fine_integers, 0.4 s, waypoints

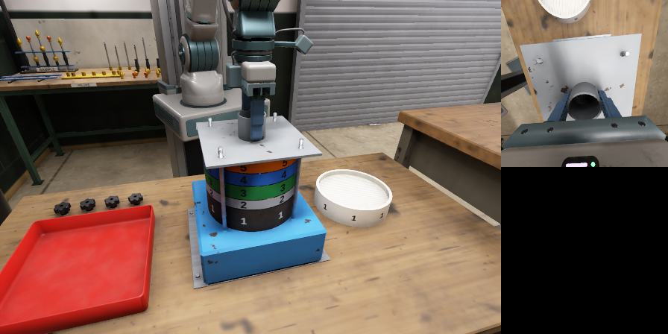R 540 -115 272, 0 -1 -100, 94 -33 0, 54. Base. Camera 943 -386 461, -72 48 -50, 55 83 1
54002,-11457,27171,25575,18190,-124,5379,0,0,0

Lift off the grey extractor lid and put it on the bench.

54018,-11451,29683,25672,18058,-119,4371,2,-1,7
